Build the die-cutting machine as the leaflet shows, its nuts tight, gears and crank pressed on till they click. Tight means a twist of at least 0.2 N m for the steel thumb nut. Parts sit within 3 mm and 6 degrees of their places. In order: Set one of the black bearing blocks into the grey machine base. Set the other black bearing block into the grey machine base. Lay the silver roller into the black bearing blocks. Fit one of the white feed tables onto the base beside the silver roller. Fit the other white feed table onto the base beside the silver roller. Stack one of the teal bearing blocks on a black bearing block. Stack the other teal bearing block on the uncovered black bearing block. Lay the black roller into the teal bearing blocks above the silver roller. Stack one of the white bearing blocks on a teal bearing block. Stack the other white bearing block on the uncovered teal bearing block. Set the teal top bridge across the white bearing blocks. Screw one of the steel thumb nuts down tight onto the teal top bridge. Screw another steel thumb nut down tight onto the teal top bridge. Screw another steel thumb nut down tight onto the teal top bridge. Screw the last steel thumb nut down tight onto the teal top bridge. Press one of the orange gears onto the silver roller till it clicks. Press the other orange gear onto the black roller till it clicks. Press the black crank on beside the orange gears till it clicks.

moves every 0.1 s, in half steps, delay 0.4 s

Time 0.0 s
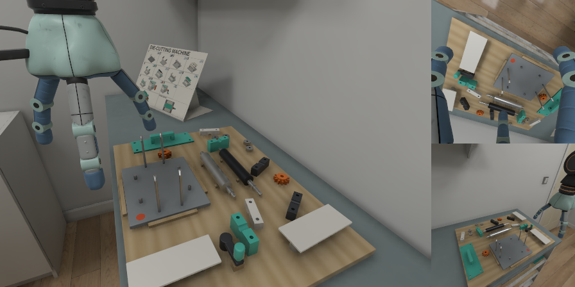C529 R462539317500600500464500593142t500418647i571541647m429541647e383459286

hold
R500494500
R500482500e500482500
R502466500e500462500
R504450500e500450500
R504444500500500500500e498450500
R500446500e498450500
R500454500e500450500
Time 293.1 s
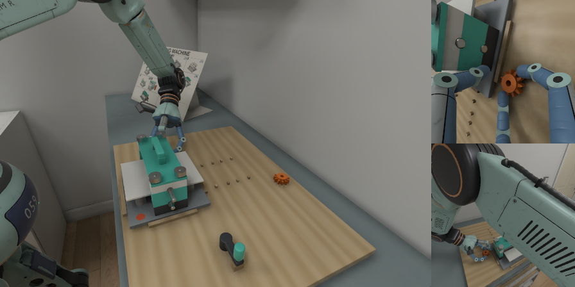C529 R464590397499564423501577564040t500473646i525514647m476514647e431484400

R500454498502502500500t500498498i489495496m512494496
R503426492501504506500
R505406484501504510500t500502499i487495496m513495496
R508398481503504514500
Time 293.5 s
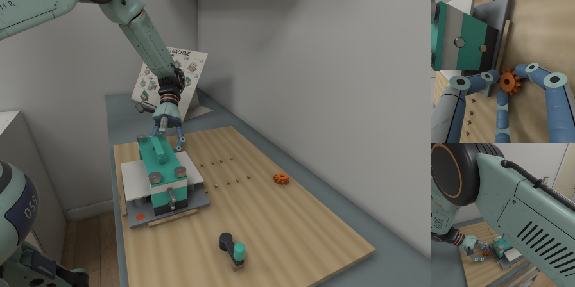C529 R464589398499564423501577564030t500486646i525513647m476512647e431485400

R508404473504506520500
R516426453509512533500
R524448434516516546500
R529466422526516550500
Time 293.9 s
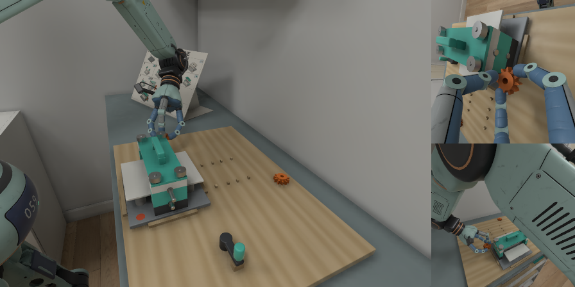C529 R465572396494566425498575566027t500484645i524510647m478508647e429474395

R529474418534516549500
R527484418538516544500
R527488418543516538500
R527492418547516532500
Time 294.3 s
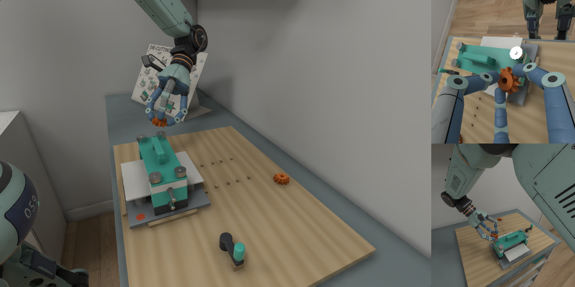C529 R468558385470568433485566574026t500485645i524509647m478507647e432465383

R526494416552514527500
R526498414557514519500
R524502414559514511500
R524510416558514503500
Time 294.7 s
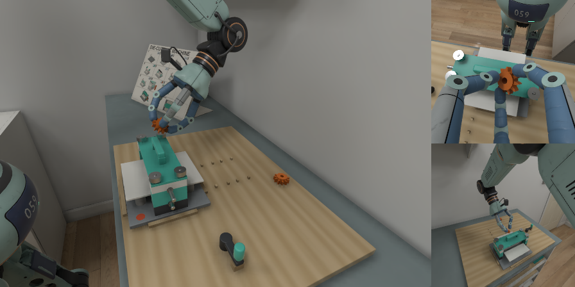C529 R473554368441571460479534592026t500485645i524509647m478507647e442463366

R524520416559514495500
R521528418557512487500
R521538418556512481500
R519552419550512476500
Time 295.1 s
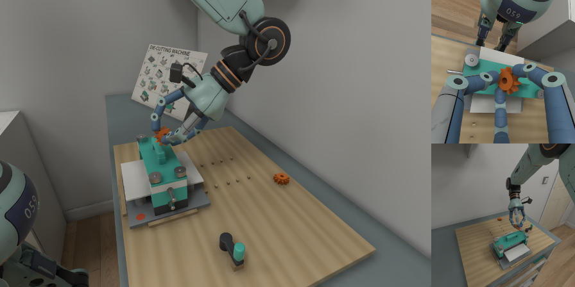C529 R478554351430571499488490599026t500485645i524509647m478507647e448463347

R517566427545510474500
R513580447532508477500
R509588469518506484500
R505580484509502489500
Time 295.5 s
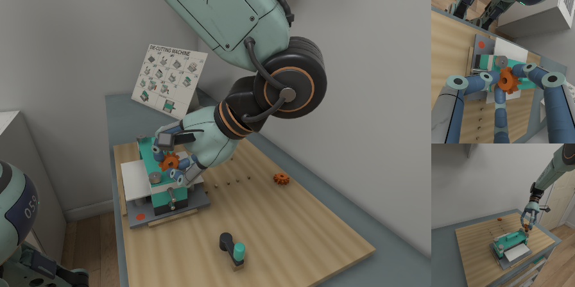C529 R483561334439571536493450587026t500485645i524509647m478507647e452466327

R501560494
R495538510500502498500
R490520523500502498500
R488510527
